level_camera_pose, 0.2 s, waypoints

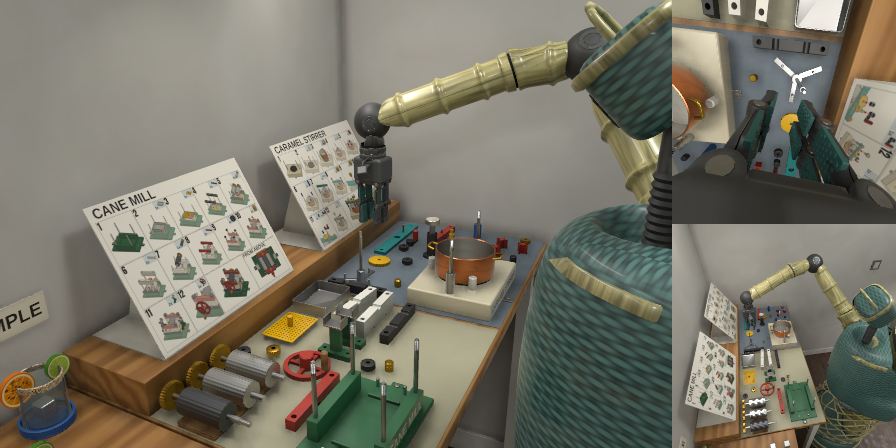R 81 458 1322, 1 100 -1, -77 1 64, 28. Base. Camera 632, -1 34 94, 100 3 0
R520614580501600499423501564028 B500500500

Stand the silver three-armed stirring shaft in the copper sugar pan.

R515617581500600500422500563028
